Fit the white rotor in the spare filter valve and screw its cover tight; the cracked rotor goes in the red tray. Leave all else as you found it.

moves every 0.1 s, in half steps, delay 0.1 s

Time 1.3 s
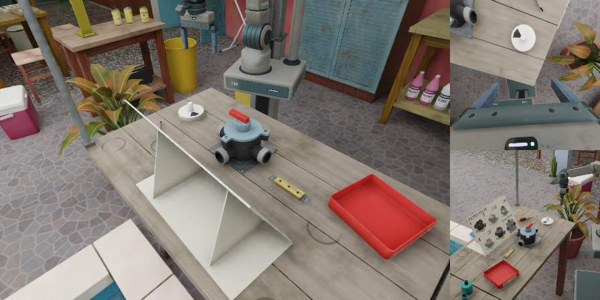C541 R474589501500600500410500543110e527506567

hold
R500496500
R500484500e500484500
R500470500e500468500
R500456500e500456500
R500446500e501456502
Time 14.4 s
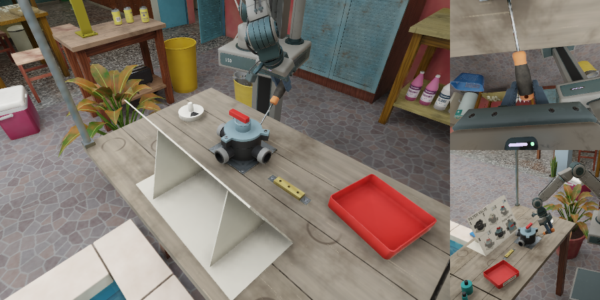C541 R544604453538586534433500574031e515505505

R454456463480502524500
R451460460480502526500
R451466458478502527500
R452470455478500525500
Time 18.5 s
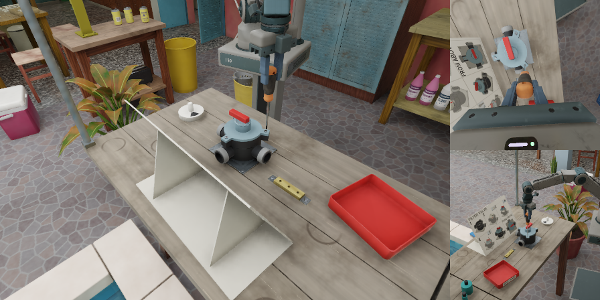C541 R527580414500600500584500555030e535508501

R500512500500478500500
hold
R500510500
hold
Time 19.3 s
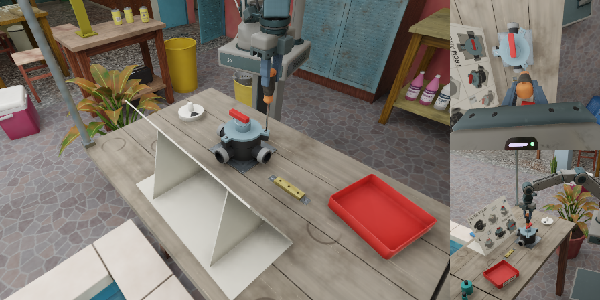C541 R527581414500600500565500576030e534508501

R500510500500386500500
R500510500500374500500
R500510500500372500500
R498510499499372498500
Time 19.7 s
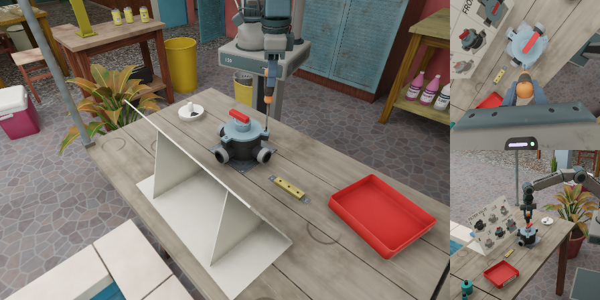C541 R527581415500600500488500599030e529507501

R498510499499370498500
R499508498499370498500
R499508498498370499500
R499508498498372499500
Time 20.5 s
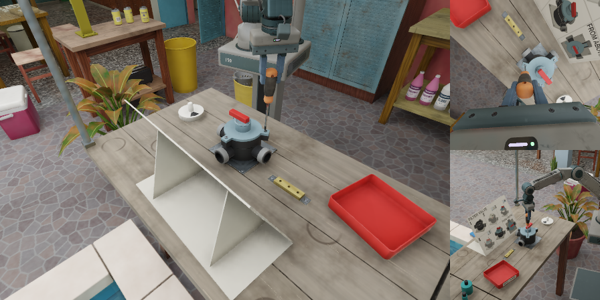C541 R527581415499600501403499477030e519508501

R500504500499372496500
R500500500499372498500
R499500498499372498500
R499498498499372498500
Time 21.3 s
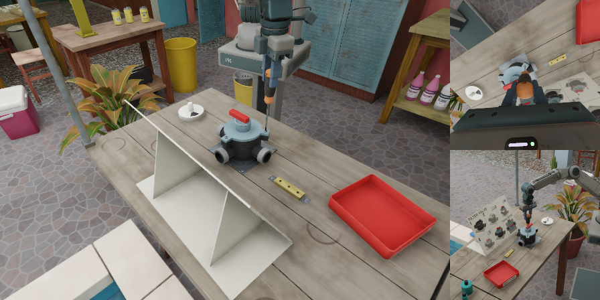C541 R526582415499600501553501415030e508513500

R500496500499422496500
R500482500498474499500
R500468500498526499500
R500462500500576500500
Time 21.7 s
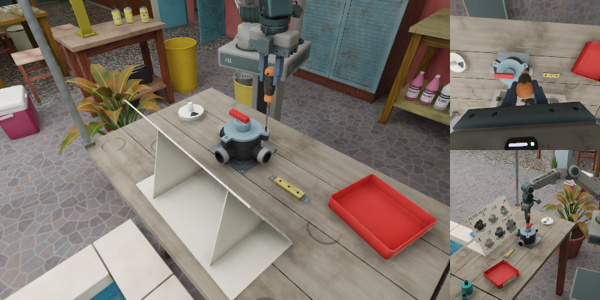C541 R526579414500600500572500430030e507513500

R501470502500608500500
R501482502500624500500e520488505
R501492504500626500500e516488506
R499498502500626500500
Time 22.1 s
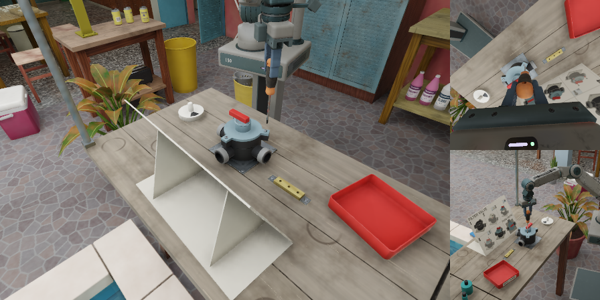C541 R526574415500600500510500401030e510510501

R501500502501626502500
R502500501501628502500
R502498501500628500500
R500498500500626500500
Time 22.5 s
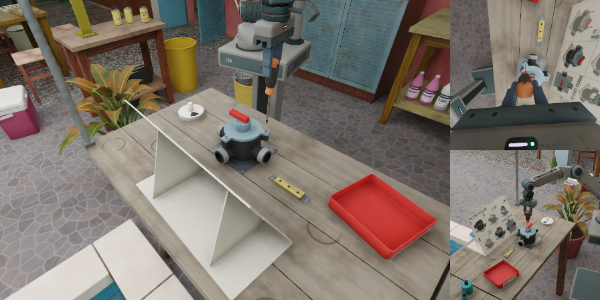C541 R527575415500600500421500438030e516508502

R499498502500626500500
R500498500500628500500
R502498499500628500500
R502500499500626500500
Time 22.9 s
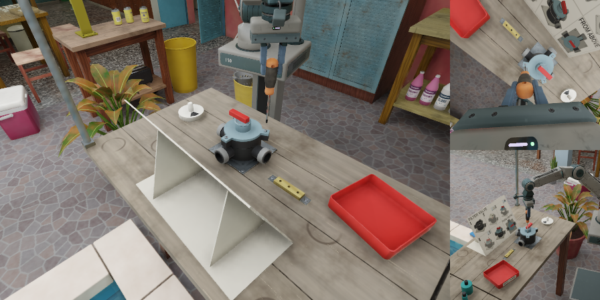C541 R527574415500600500403500523030e521507502

R500500500500626500500
R500498500500628500500
R499498498501628502500
R499500498501626502500
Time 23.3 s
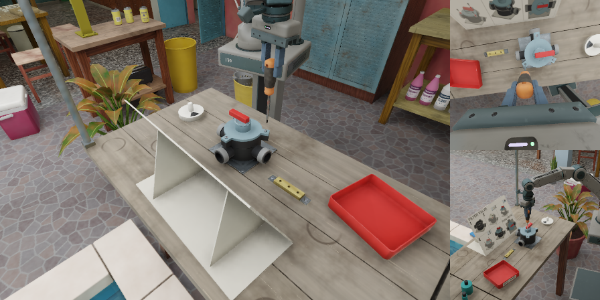C541 R527574415500600500447500585030e525506502

R499500498500626500500
R498498501498626501500
R498498501500618500500
R500498500500576500500
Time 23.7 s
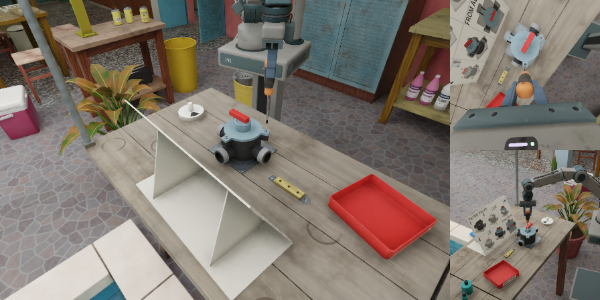C541 R527574414500600500541500591030e531506502

R500498500500532500500
R500498500501508502500
hold
R498500501500500500500
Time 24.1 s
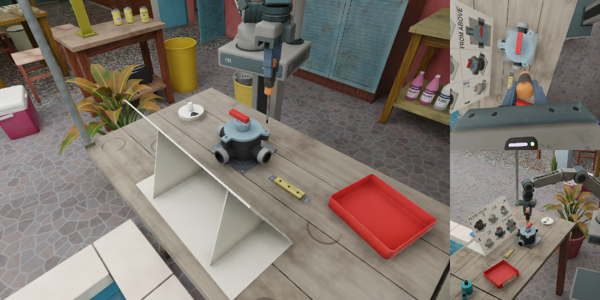C541 R527574414500600500554500584030e532507502

hold
hold
hold
hold
R498512501500532500500
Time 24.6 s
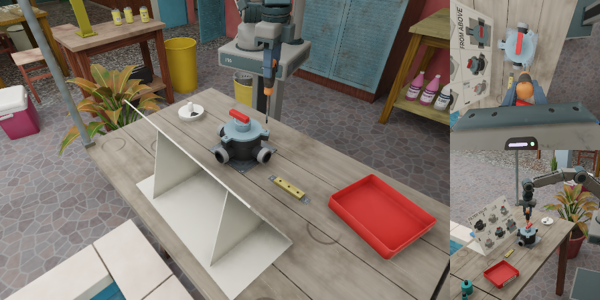C541 R527575414500600500554500584030e532507502

R496524501500562500500
R498528501500564500500
R500520500501542502500
R501516502500506500500e495502497
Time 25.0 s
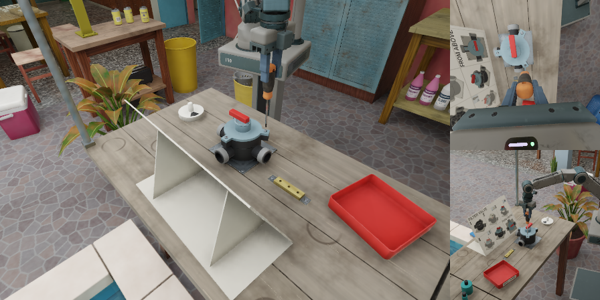C541 R526579414500600500580500560030e534508501

R499514502500472500500
R498510501500428500500
R502502499500394500500
R502500499499378498500
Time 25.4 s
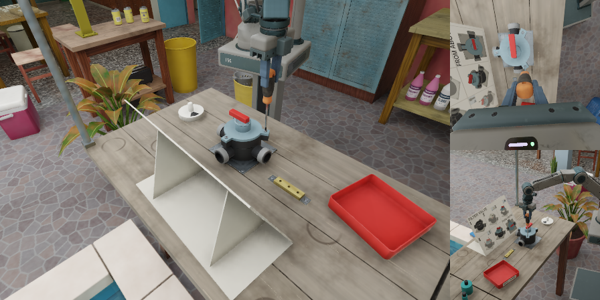C541 R526581414500600500566500575030e532508501

R501500502499374498500
R501500502499372498500
R501500502499372498500
R500500500499374498500
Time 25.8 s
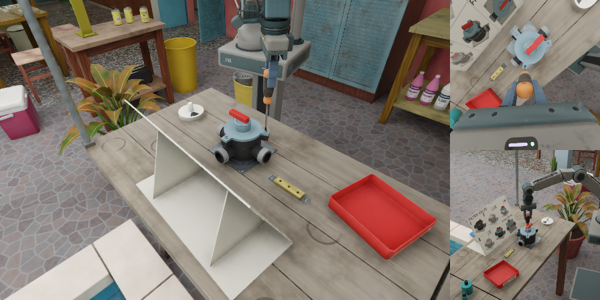C541 R527581415500600500474500596030e526507501

R500500500499374498500
R500500500499372498500
R500500500500372500500
R501500502499374498500
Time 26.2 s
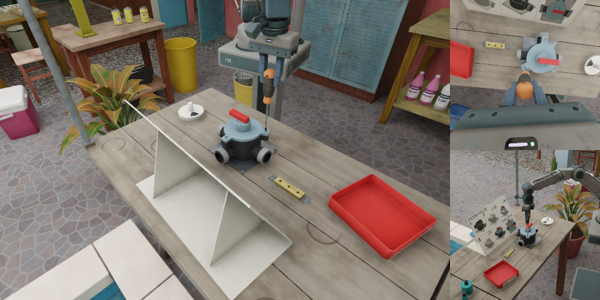C541 R527581415500600500408500540030e521508501

R499500502499374498500
R498500501499372498500
R498500501500372500500
R500500500500372500500
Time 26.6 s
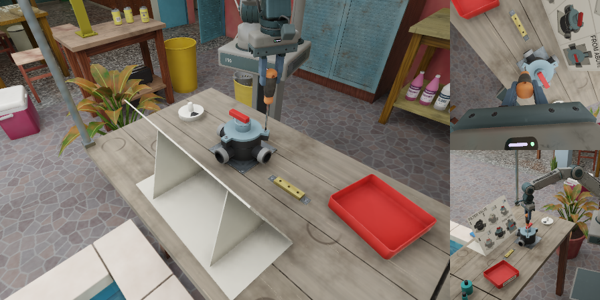C541 R526581415500600500412500453030e516509501

R500500500499374498500e466512497
R498498499499374498500
R498498499499372498500
R499498498499372498500
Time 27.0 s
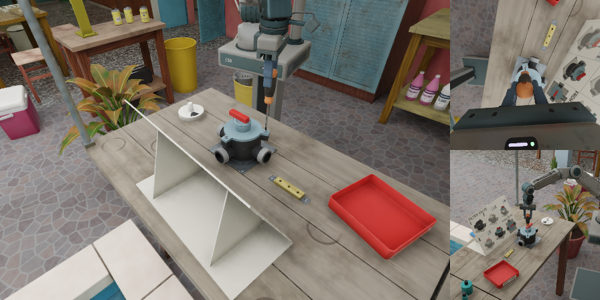C541 R526582415500600500481500402030e509511501

R500498500500374500500
R499498498499374498500
R500496500498384499500
R500482500498442499500
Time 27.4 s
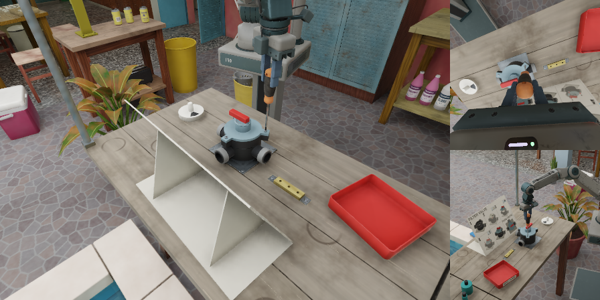C541 R526582415500600501556501417030e506514500

R500468500498510499500
R500462500500572500500
R501468502502608499500
R501480502500624500500
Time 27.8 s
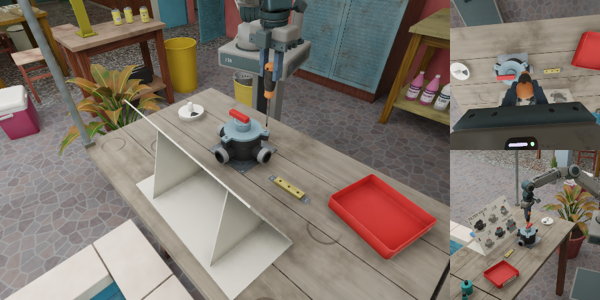C541 R526576415500600500552500415030e508511501

R501492502501626502500e520488505
R501498502501626502500
R501502502502626499500
R501500502500628500500
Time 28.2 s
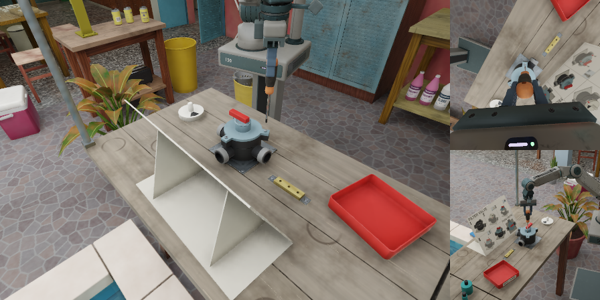C541 R526574415500600500477500403030e511510502

R501498502500628500500
R502498501500626500500
R502500501500626500500
R500498500501628502500
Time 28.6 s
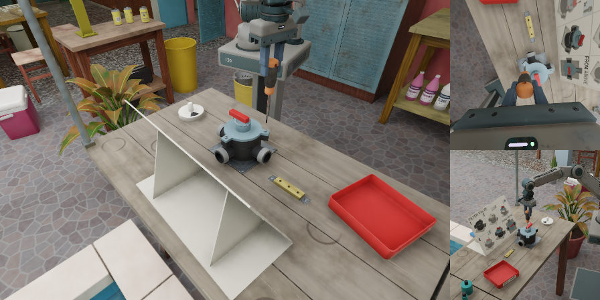C541 R526574415500600500410500457030e516508502

R500498500501628502500
R501498498500626500500
R502500499500626500500
R500498500500628500500
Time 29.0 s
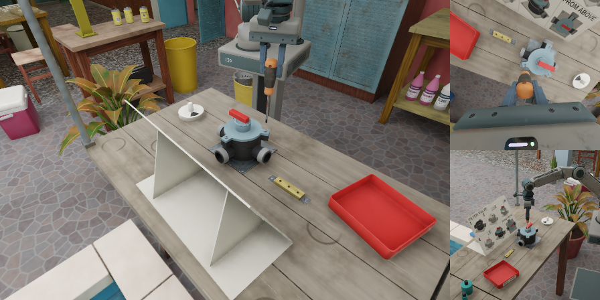C541 R527574415500600500415500553030e523506502

R500498500500628500500
R499498498498628501500
R498498499501626502500
R498498499501624502500e516504498
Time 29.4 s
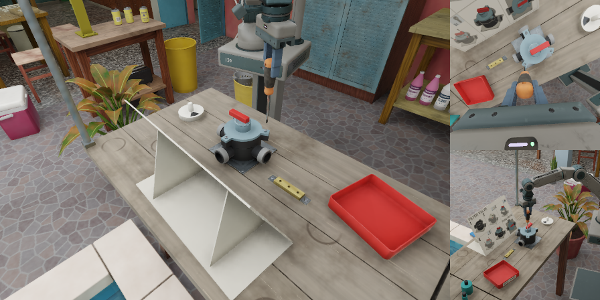C541 R527574414500600500478500598030e527506502

R498500499501616502500
R498500501500578500500
R501498502500534500500
hold
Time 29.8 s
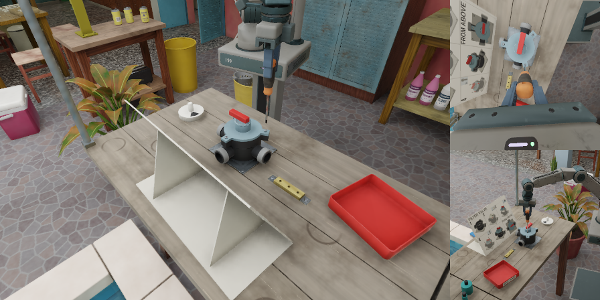C541 R526574414500600500553500585030e530507502

R500498500
hold
hold
R500512500500534500500
R500524500500564500500
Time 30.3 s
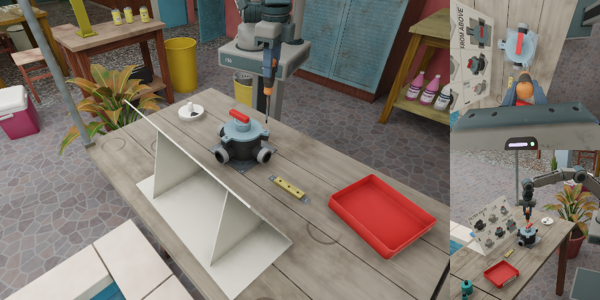C541 R527574414500600500555500584030e530507502

R498528499500564500500
R498522501500540500500
R500516500500506500500
R501514502500472500500
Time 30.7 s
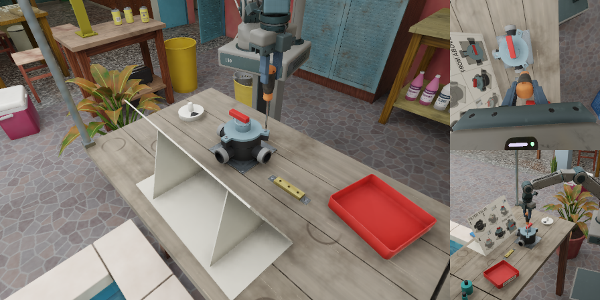C541 R526580414500600500582500558030e532508501

R501508502500430500500
R501504502498396501500
R502500499498376499500
R500500500499372498500
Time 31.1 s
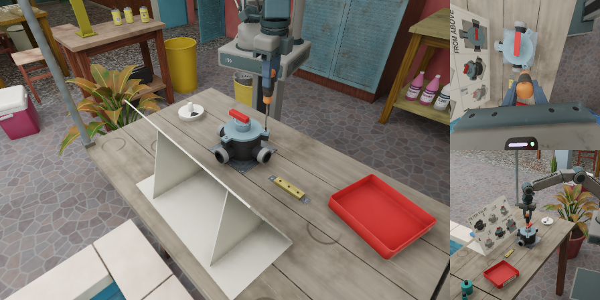C541 R527581414499600500540500592030e529507501

R499500498499372498500
R500500500499374498500
R500500500499374498500
R500500500499372498500
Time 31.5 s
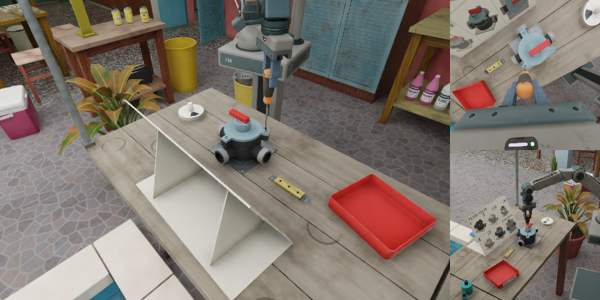C541 R527581414500600501453499589030e524508501

R500500500498372499500
R500500500498372499500
R500500500498374499500
R499500498499374498500
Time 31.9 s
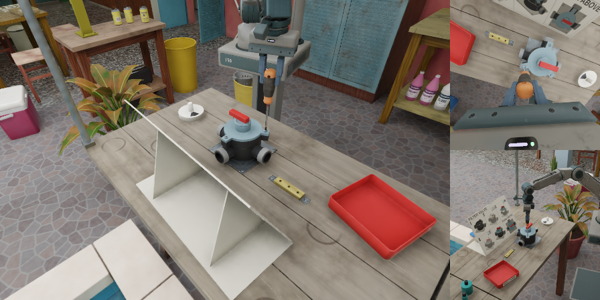C541 R527581415500600500402500518030e519509501

R500500500499372498500e466508499
R500500500498372499500
R498500501498372499500
R499500498499374498500
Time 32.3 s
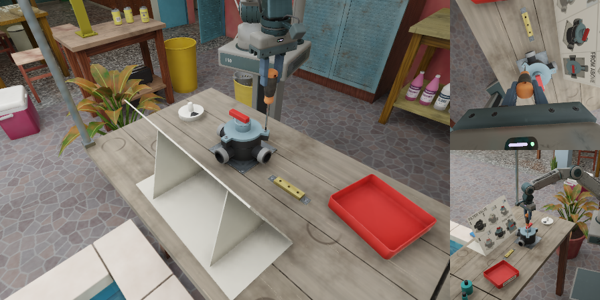C541 R526581415499600501417500444030e514510501

R499498496499374498500
R499498498499372498500
R499498498498372499500
R499498498498372499500
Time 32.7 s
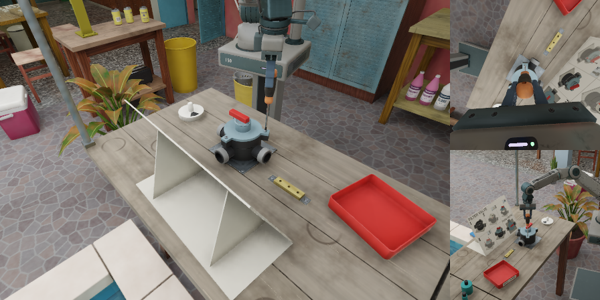C541 R526581415500600501504501400030e508513500

R499498498498372499500
R499496498498384499500
R499482498498442499500
R499468498498512499500
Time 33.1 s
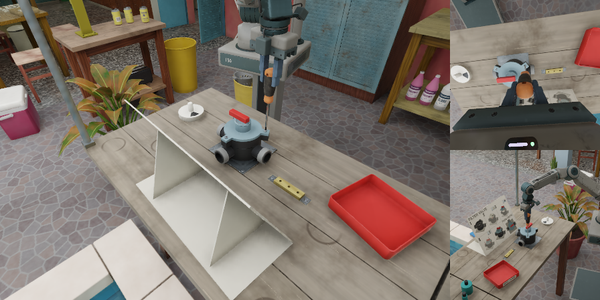C541 R526581415500600501571501430030e505515499

R501462502500572500500e512488505
R501468502500608500500
R501482502500624500500
R501492502500626500500
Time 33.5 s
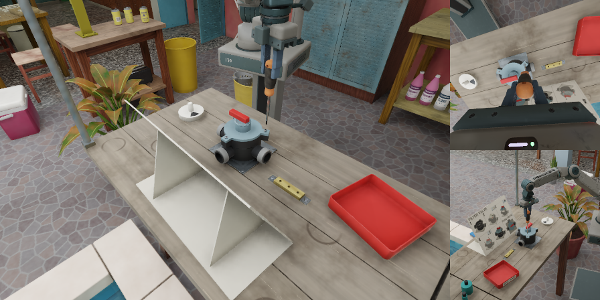C541 R526575414500600500542500409030e507513500

R501498502502626499500
R501498502500626500500
R501500502501628502500
R501498504501628502500
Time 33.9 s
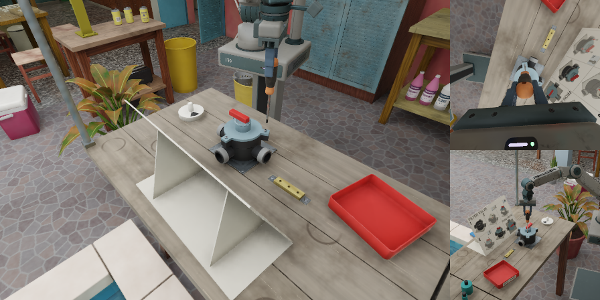C541 R526574415500600500446500416030e513509502

R502498499500626500500
R502500499500626500500
R500500500500628500500
R500498500500628500500
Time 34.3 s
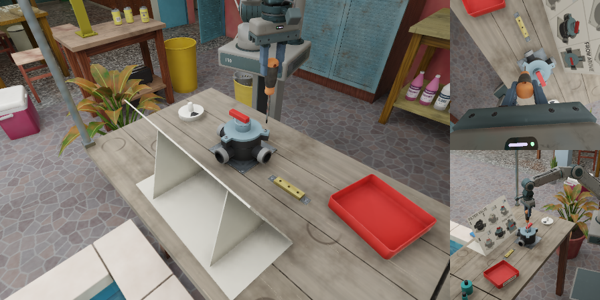C541 R527574415500600500401500489030e518507502

R500498500500626500500
R500498500500626500500e518498499
R500498500501628502500
R499498498501628502500
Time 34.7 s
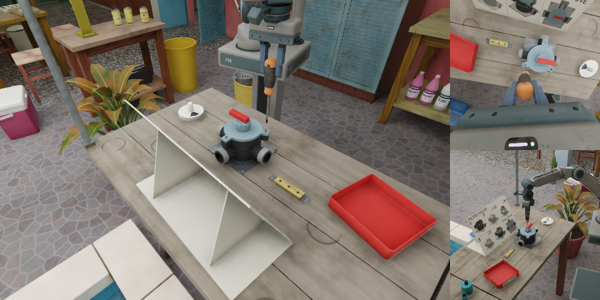C541 R527574414500600500429500571030e523507502

R499498498500626500500
R500500500500626500500
R498500501500626500500
R498500501501618502500
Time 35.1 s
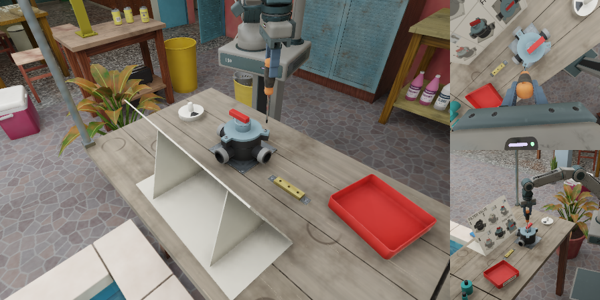C541 R527574414500600500500500600030e526507502

R500498500499576502500
R500498500498532501500
R498498501500508500500
R498498501
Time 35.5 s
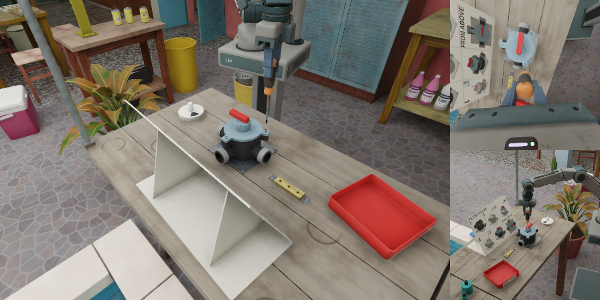C541 R527574414500600500554500584030e530507502

hold
hold
hold
hold
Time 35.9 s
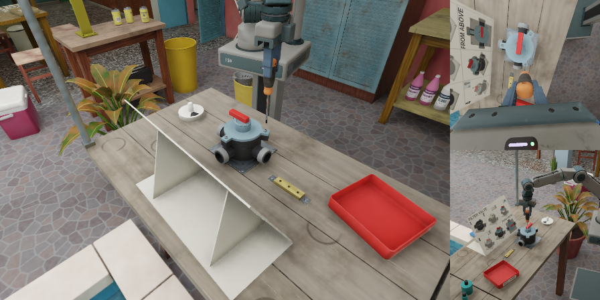C541 R527574414500600500554500584030e530507502

R501512502500532500500
R502524501500560500500
R502528501500560500500
R500522500500540500500
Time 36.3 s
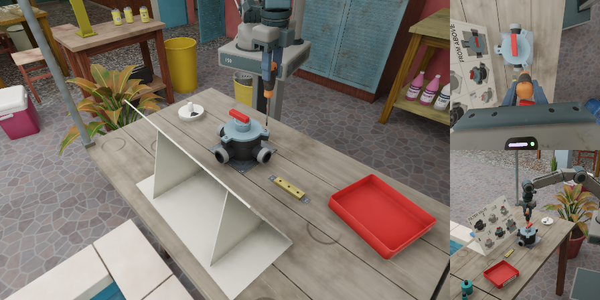C541 R527578414500600500577500564030e532507501

R498516501500506500500
R501514502500472500500
R501508502500430500500
R501506502500396500500
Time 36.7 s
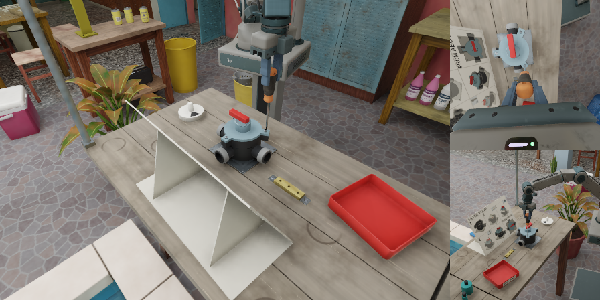C541 R527580414500600500572500569030e532508501

R500506500500376500500e467500501
R500506500499372498500
R498506501499372498500
R500506500499372498500
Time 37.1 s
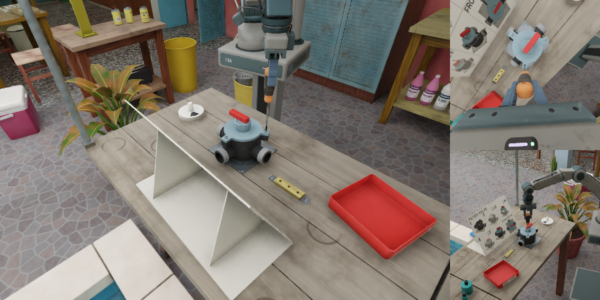C541 R527580415500600500485500599030e525508501

R500506500499370498500
R501500502499372498500
R501500502499372498500
R500500500501372498500
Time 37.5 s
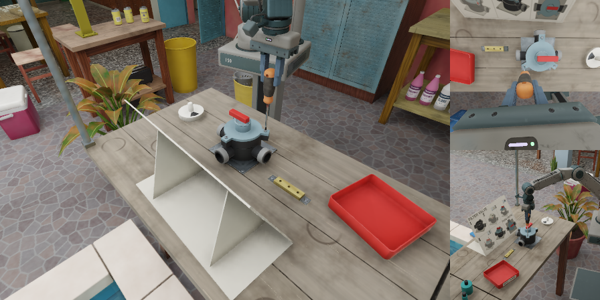C541 R527581415499600500413499549030e520508502

R500500500501372498500
R500500500501374498500
R500500500499374498500
R500500500499374498500
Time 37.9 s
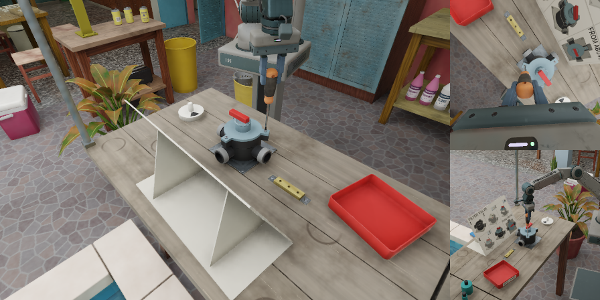C541 R527581415499600500404499474030e516509501

R500498500499372498500
R500498500499372496500
R499498498501372498500e465516495
R501498498501372498500
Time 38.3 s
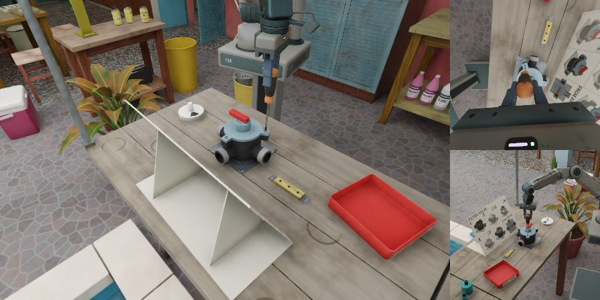C541 R526581415499600500471500404030e510512500

R499498498499374496500
R500498500499374496500
R502498499499374496500
R503496497499386498500
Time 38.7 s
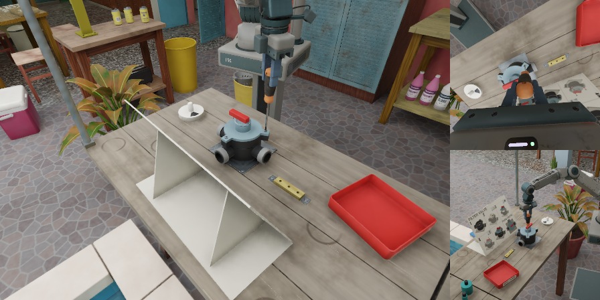C541 R526581415499600500556501417030e505515500

R501482498499444496500
R500468500499510496500
R499462502499572498500
R499468502501608502500
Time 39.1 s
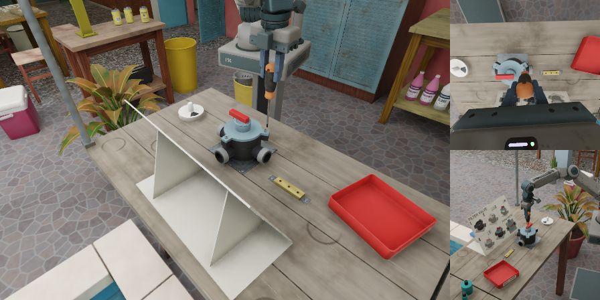C541 R526576415501600500560500420030e505514500

R501482502501624502500
R501492502501626502500e520488505
R499498502500626500500
R501500502500626500500
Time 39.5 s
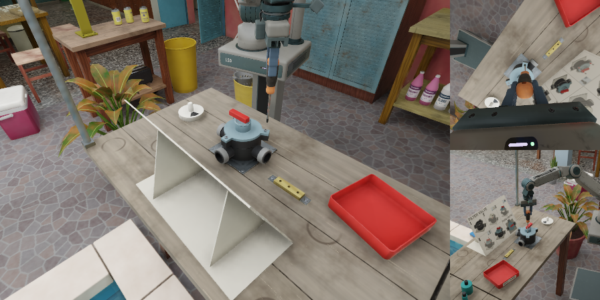C541 R526574415500600500477500403030e509511501

R501498502500626500500
R502500501501628502500
R501498502500628500500
R502498501500626500500
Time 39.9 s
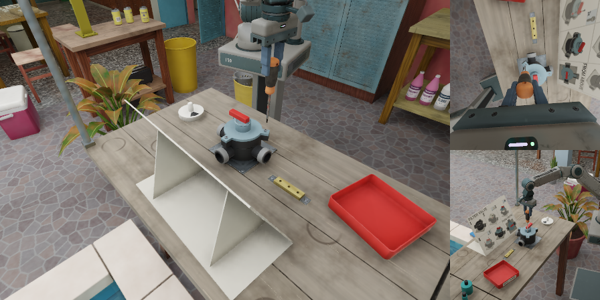C541 R527574415500600500410500457030e515508502

R500498500500626500500
R502500499500628500500
R502500499500628500500
R500498500500626500500
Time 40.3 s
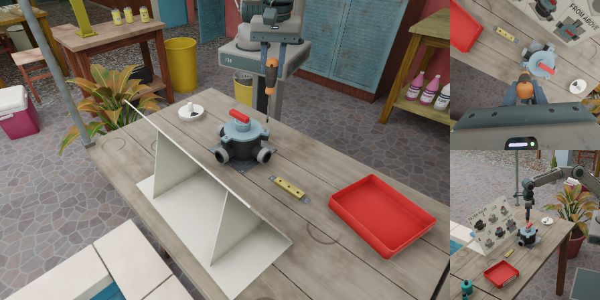C541 R527574415500600500410500544030e520507502

R499498498500626500500e518500499
R499498498501628502500
R500498500501628502500
R500498500500626500500
